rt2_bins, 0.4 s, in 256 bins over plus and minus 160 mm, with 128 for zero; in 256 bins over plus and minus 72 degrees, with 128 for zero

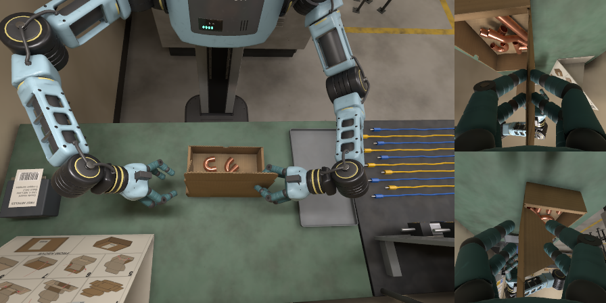R 557 -168 179, -4 60 -80, -99 -14 -5, 40, tips 19 -28 131, 19 28 131, -19 28 131, -19 -28 131. L 569 91 177, -5 -76 -64, 99 -12 7, 0, tips 19 5 128, 19 -9 129, -19 -11 126, -19 7 128. Base. Camera 667 -48 795, -31 7 -95, 4 100 6

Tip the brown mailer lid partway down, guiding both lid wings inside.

0 128 128 129 128 128 129 163 128 128 128 128 128 128 128 128 128 128 128 128 127 128 128 128 128 128 255 128 128 128 128 128 127 128 128 128 128 128 128 128 128 128
